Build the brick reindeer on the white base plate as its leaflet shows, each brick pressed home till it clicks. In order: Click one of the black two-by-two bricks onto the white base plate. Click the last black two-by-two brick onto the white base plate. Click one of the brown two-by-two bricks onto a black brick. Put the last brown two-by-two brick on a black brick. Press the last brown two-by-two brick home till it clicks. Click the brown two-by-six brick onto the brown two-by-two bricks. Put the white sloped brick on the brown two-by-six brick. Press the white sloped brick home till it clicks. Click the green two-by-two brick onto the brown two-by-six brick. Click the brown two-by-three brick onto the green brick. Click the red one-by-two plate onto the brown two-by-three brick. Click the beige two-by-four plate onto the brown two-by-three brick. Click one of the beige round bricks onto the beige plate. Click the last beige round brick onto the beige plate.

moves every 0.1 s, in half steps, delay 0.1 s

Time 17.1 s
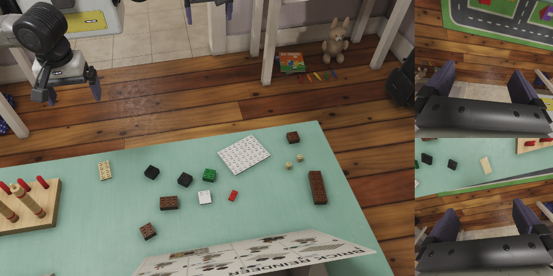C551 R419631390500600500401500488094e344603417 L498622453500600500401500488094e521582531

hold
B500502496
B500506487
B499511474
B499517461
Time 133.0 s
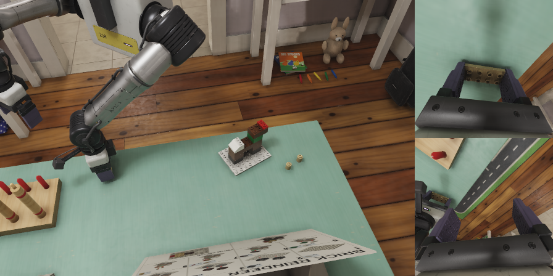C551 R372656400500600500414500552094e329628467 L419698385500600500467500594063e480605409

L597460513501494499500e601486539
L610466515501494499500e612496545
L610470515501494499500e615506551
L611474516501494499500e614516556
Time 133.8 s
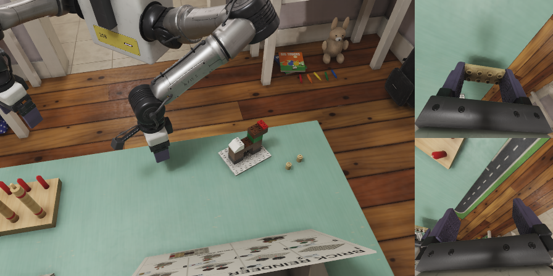C551 R372656400500600500414500552094e329628467 L462684391499600501459499591063e524607429

L607474515e566504583
L608474513501494499500e554490588
L612472515501494499500e540480590
L615472515500494497500e529472590
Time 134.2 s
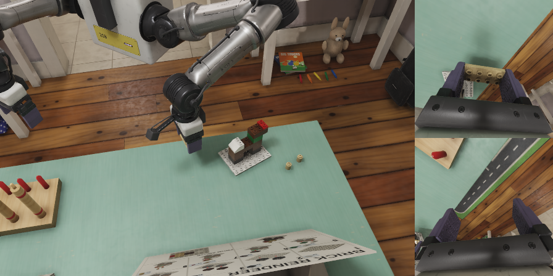C551 R372656400500600500414500552094e329628467 L484679394499600501456499590063e539610446

L615472515500494497500e520472586
L615472515501492499500e515476580
L614472514501492499500e513482572
L611478514499494499500e510488563
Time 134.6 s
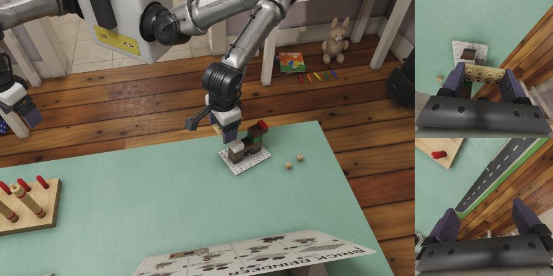C551 R372656400500600500414500552094e329628467 L508673397500600501452499588063e544605464

L600490513499494499500
L576510510
L545522505
L520518501
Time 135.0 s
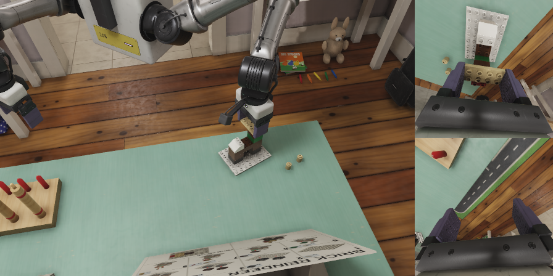C551 R372656400500600500414500552094e329628467 L526673400500600501449499586063e547604475

L506508500
hold
hold
L503500500
L504502502500498500500
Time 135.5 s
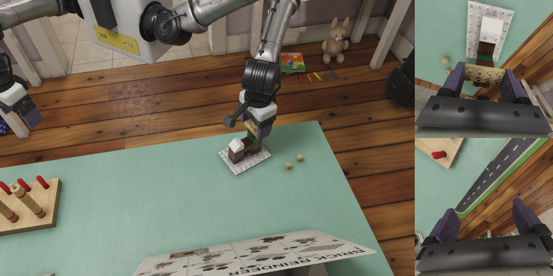C551 R372656400500600500414500552094e329628467 L527674400500600501449499586063e547605475

hold
hold
L500502500
L500506500
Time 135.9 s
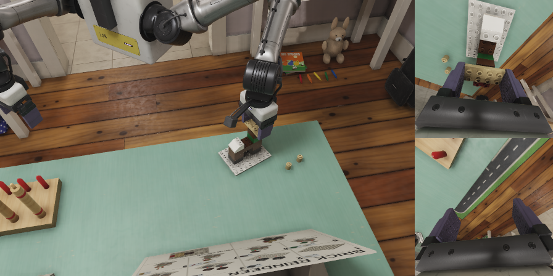C551 R372656400500600500414500552094e329628467 L528675400500600501448499586063e547605475

L500514500
L500520500
L500524500
L500526500
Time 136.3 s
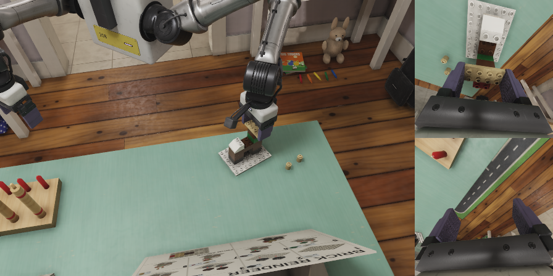C551 R372656400500600500414500552094e329628467 L528676400500600501448499586063e548605475

hold
L499524501
L499512501
L499500501
L499498501
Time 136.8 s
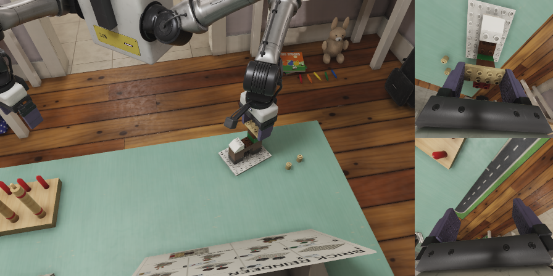C551 R372656400500600500414500552094e329628467 L528676400500600501448499586063e548605475

L500496500
hold
hold
L500500500
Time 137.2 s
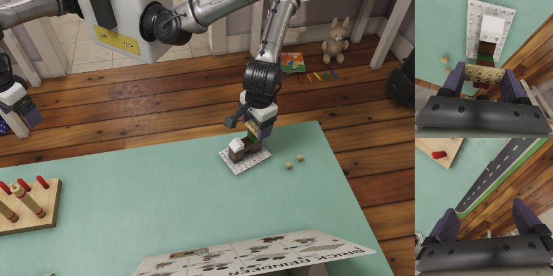C551 R372656400500600500414500552094e329628467 L528675400500600501448499586063e547605475

hold
hold
L500502500
L500502500500500500515
L500502500
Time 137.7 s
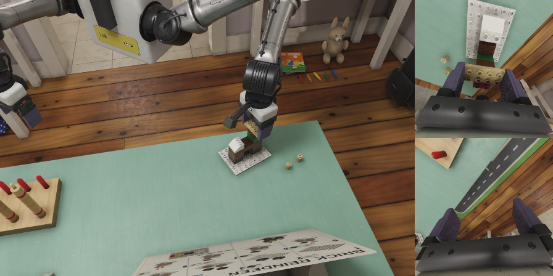C551 R372656400500600500414500552094e329628467 L528676400500600501448499586063e548605475

hold
hold
hold
hold
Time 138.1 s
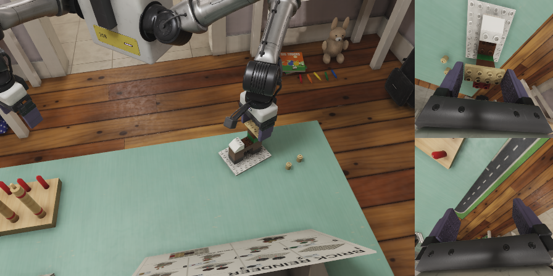C551 R372656400500600500414500552094e329628467 L528676400500600501448499586072e548605475

hold
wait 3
L504478496
L515456490
L541450471500496500500
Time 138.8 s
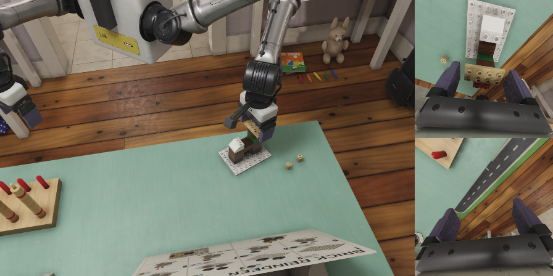C551 R372656400500600500414500552094e329628467 L528674400500600501448499586078e547605475

L565462456500492500460
L580488445500490500460e502518463
L581516444499490501460e504526453
L569554452500492500500
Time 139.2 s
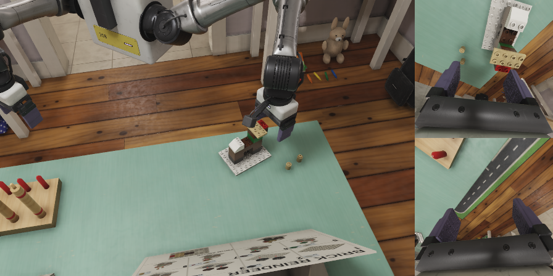C551 R372656400500600500414500552094e329628467 L540667392500600501444499583078e548606472

L553580463499494499460
L530598479499496499464
L512598492
L503582500
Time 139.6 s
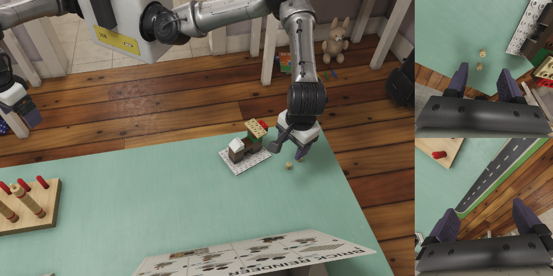C551 R372656400500600500414500552094e329628467 L551681384499600501441499580048e550615463

L500558500
L500532500
hold
hold
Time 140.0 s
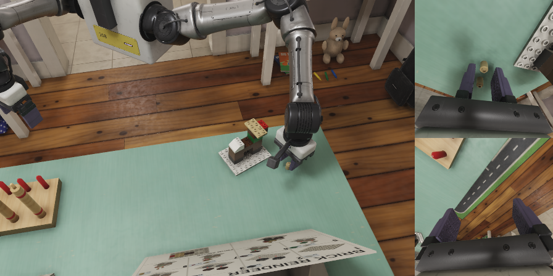C551 R372656400500600500414500552094e329628467 L551694384499600500440499580030e550620460

hold
L500512500
L500526500
L500532500
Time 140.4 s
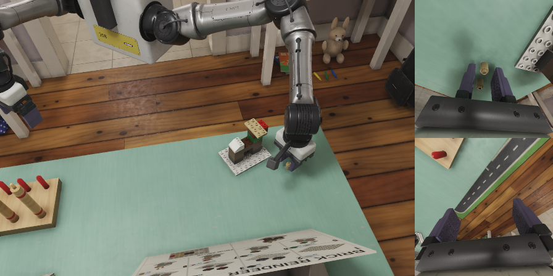C551 R372656400500600500414500552094e329628467 L552696384500600500440499580030e550620460

L500526500
L500516500
hold
L500500500
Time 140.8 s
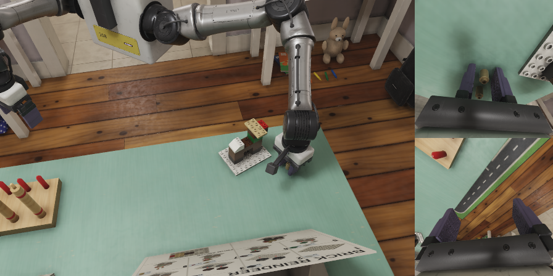C551 R372656400500600500414500552094e329628467 L551700384500600500440500580030e551622459

L500498500500500500470
hold
L500500500
hold
hold
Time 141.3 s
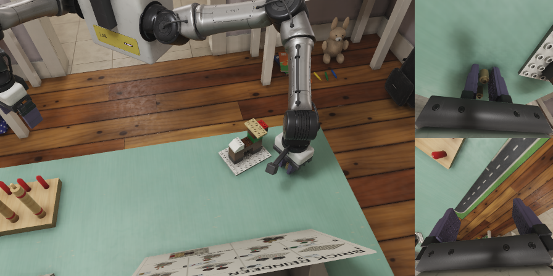C551 R372656400500600500414500552094e329628467 L552700384500600500440500580016e551622459

hold
hold
hold
L497480503
L493456504500498500500
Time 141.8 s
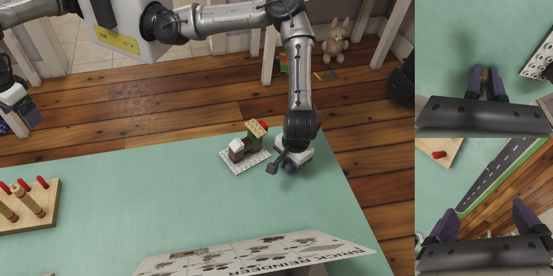C551 R372656400500600500414500552094e329628467 L551700384500600500440499580014e551622459

L484432506500494500500
L475422511500490500500
L464416516501488499500e487452528
L452416521501486499500e483448526
